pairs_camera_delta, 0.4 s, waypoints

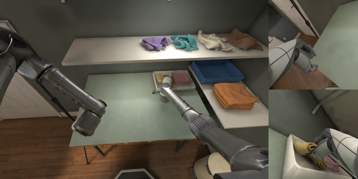R 267 -80 1007, 21 -9 97, 19 -97 -13, 7, tips 16 34 136, 26 57 136, 6 58 137, -11 54 132. L -255 229 644, 8 67 73, 89 28 -35, 33, tips 15 -26 134, 25 -75 136, 7 -75 135, -11 -75 131. Base. Camera 1562, 0 -65 -76

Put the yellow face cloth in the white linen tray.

R: position x=+2 y=-8 z=+5 rotation rx=-3.8 ry=-0.7 rz=+0.6 grip=+35 thumb thumb_x=-2 thumb_y=-13 thumb_z=-2 index index_x=-1 index_y=+23 index_z=-2 middle middle_x=+0 middle_y=+22 middle_z=-2 ring ring_x=+0 ring_y=+22 ring_z=+0 | L: position x=+0 y=+0 z=+0 rotation rx=-0.1 ry=-0.1 rz=-0.9 grip=+1 thumb thumb_x=+0 thumb_y=+0 thumb_z=+0 middle middle_x=+0 middle_y=+0 middle_z=+0 | base forward=+0 left=+0 turn_left=+0.0
